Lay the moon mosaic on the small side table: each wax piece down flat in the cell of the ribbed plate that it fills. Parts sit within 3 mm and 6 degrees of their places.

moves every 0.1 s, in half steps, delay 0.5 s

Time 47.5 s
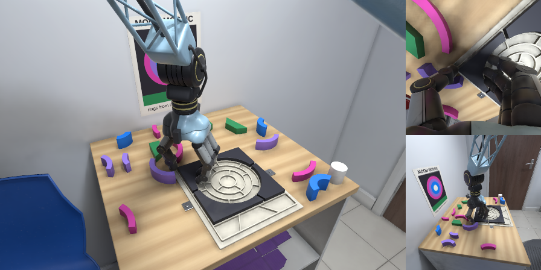C533 R493608376502600499595498470055t500454675i530538678m500532678r470538678e471452302

R503484499t500492500i500509500m500512500r500510500
R503464499t500494500m500513500e501482481
R500446500t500497500i500506500m500511500
R498444499t500501500
R500456500
R502474501t500503500
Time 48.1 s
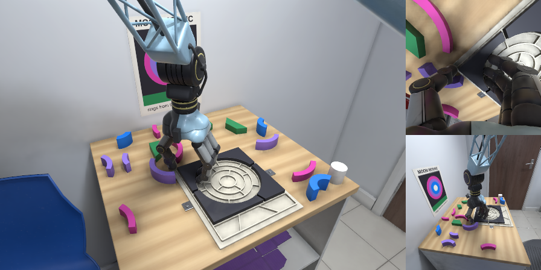C533 R493607376502600499595498470061t500451676i530541678m500535678r470541678e472452302

hold
hold
hold
hold
Rt500500501
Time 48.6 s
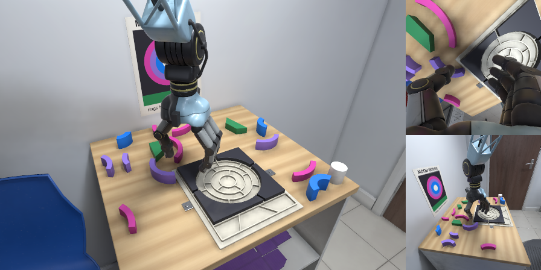C533 R493596376502600499595498470079t500446676i530549678m500549678r470549678e473445296

Rt500494502i500512502m500506501r500510501
Rt500481504i500535500m500520503r500532500
Rt500468502i500553492m500527502r500551494
Rt500466498i500554483m500533498r500554484
Ri500536483m500523497r500538483
Rt500489497i500519488r500523486
Rt500494498i500511492r500514490
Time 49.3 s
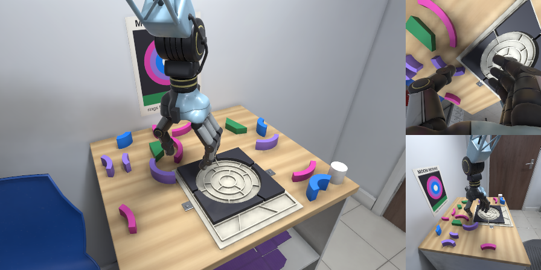C533 R493595376502600499595498470080t500447676i530552678m500550679r470552678e473445295

Rt500497499i500507494
Rt500500499m500499500
Rt500506500i500501499m500495500
R499500502t500509500m500492500
R496500505500496500500t500510500m500490500
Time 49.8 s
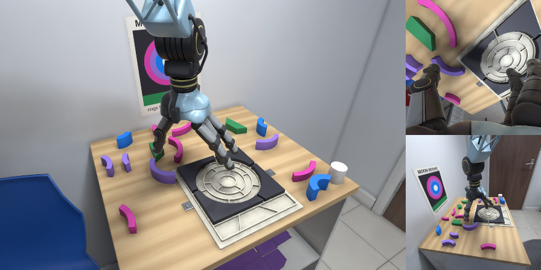C533 R493595376502600499595498470152t500410677i530617663m500589679r470618663e473445295

R493500508500494500500t500510500i500503497m500490500
R489498511500492500500t500509500m500490500
R486498514500488500500t500507499m500490499
R484500515500486500500t500506499m500490499
R484500515500486500500t500506500m500490500
